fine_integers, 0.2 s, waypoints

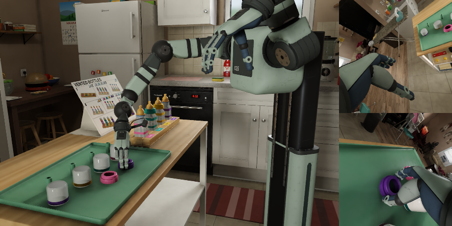R 558 -55 19, 0 -1 -100, 24 97 -1, 52, tips 13 9 105, 20 74 105, 5 73 105, -8 34 54. L 386 409 395, 0 0 -100, -100 0 0, 81, tips 13 10 103, 18 -89 104, 3 -90 105, -11 -90 102. Base. Camera 667 977 442, -25 -94 -23, -96 26 -1
55821,-5470,1948,-3817,-31176,89,5154,1278,940,10452,1987,7405,10539,534,7303,10533,-818,3360,5388,38641,40901,39452,22200,-22197,-1,8060,1262,1029,10332,1774,-8901,10426,337,-8950,10525,-1054,-9013,10209,0,0,0

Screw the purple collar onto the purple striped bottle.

55768,-5663,2548,-3952,-31188,43,3654,1370,3059,10123,1881,6334,10542,534,6207,10337,-819,3356,5267,38583,40916,39465,22207,-22205,1,8060,1262,1029,10332,1774,-8901,10426,336,-8950,10525,-1054,-9013,10209,-6,34,7
